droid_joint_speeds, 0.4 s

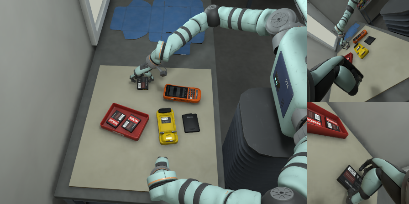R joints 61 51 -58 91 63 -72 73, 601 -195 25, 0 0 -100, 100 7 0, 37, tips 13 5 96, 13 74 96, 5 37 62. L joints 117 77 -132 99 -33 48 83, 479 272 120, 0 1 -100, -18 98 1, 0, tips 18 -37 68, 15 -40 104, 5 -37 62. Torso joints 242. Base. Camera 465 594 981, 7 -58 -81, -100 -7 -3

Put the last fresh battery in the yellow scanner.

[-0.02, -0.03, -0.01, -0.03, -0.04, 0.03, -0.01, 0.54, 0.000, 0.000, 0.000, 0.000, 0.000, 0.000, 0.000, 0.000, 0.000, 0.00, 0.00, 0.00, 0.00, 0.00, 0.00, 0.00, 1.00, 0.000, 0.000, 0.000, 0.000, 0.000, 0.000, 0.000, 0.000, 0.000, 0.000, 0.000, 0.000, 0.000]
